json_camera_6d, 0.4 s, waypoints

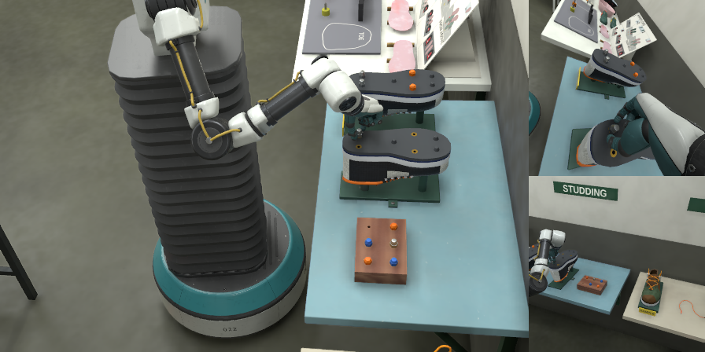R 239 -114 1733, 8 72 69, 61 -58 53, 14, tips 15 26 124, 15 67 125, 7 44 73, -10 40 66, -21 40 59. Base. Camera 1338, -8 -71 -70
{"arm": {"position": [0.239, -0.114, 1.733], "rotation": [-0.785, -0.382, 0.489, 0.614, -0.584, 0.530], "gripper": 0.014, "thumb": [0.015, 0.026, 0.124], "index": [0.015, 0.067, 0.125], "middle": [0.007, 0.044, 0.073], "ring": [-0.010, 0.040, 0.066], "little": [-0.021, 0.040, 0.059]}, "base": [0.000, 0.000, 0.000]}

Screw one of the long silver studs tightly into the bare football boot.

{"arm": {"position": [0.241, -0.113, 1.734], "rotation": [-0.996, 0.081, 0.040, -0.029, -0.700, 0.714], "gripper": 0.014, "thumb": [0.015, 0.026, 0.124], "index": [0.015, 0.066, 0.125], "middle": [0.006, 0.044, 0.073], "ring": [-0.010, 0.040, 0.065], "little": [-0.021, 0.040, 0.059]}, "base": [0.000, 0.000, 0.000]}
